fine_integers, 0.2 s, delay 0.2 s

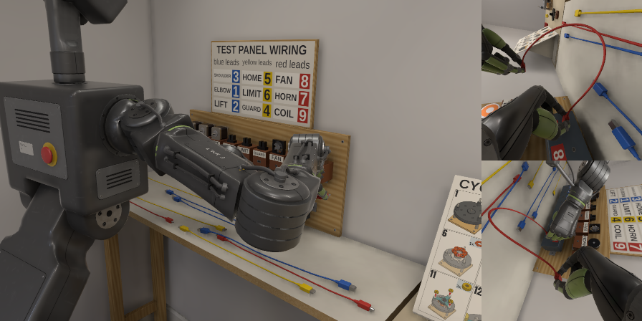R 405 -424 172, 59 -37 -72, 53 85 0, 1, tips 15 36 124, 16 59 126, 6 44 66, -10 42 59, -21 40 54. L 474 -291 78, 67 -15 -72, 19 98 -4, 2, tips 15 -33 124, 16 -56 126, 7 -44 66, -10 -41 59, -21 -41 53. Base. Camera -467 -751 509, 81 53 -27, 55 -84 1
40482,-42383,17233,6511,22933,-2643,79,1525,3604,12417,1628,5944,12557,644,4422,6625,-981,4163,5897,-2133,4045,5352,47419,-29054,7752,2060,23719,-1320,209,1504,-3298,12399,1594,-5619,12586,673,-4395,6570,-992,-4139,5911,-2127,-4085,5320,0,0,0

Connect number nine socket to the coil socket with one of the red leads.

40482,-42385,17239,6511,22931,-2642,51,1602,4047,12303,1681,5488,12434,641,4404,6601,-993,4211,5840,-2094,4048,5363,47416,-28913,7199,2207,23637,-1248,40,1571,-3789,12288,1634,-5093,12438,670,-4445,6532,-1008,-4138,5931,-2085,-4088,5264,-10,-5,2
